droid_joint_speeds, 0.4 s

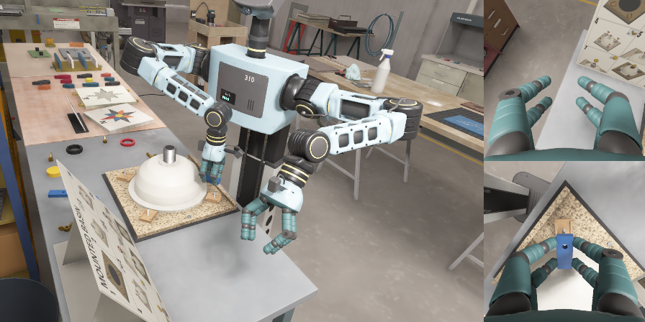R joints 102 5 -109 114 -86 70 -95, 291 50 102, -1 -1 -100, 93 36 -1, 18, tips 19 -16 130, 19 18 130, -19 18 130, -19 -17 130. L joints -37 103 36 110 -102 52 -55, 555 384 231, 61 -1 -79, -1 -100 0, 38, tips 18 27 131, 19 -27 131, -19 -27 131, -19 27 130. Torso joints 773. Base. Camera 1037 600 712, -74 -45 -50, -57 81 13

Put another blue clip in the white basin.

[-0.06, -0.04, -0.06, -0.05, -0.06, -0.04, -0.05, 0.97, 0.000, 0.000, 0.000, 0.000, 0.000, 0.000, 0.000, 0.000, 0.000, 0.000, 0.000, 0.000, 0.00, 0.00, 0.00, 0.00, 0.00, 0.00, 0.00, 0.66, 0.000, 0.000, 0.000, 0.000, 0.000, 0.000, 0.000, 0.000, 0.000, 0.000, 0.000, 0.000, 0.000, 0.000, 0.000, 0.000]
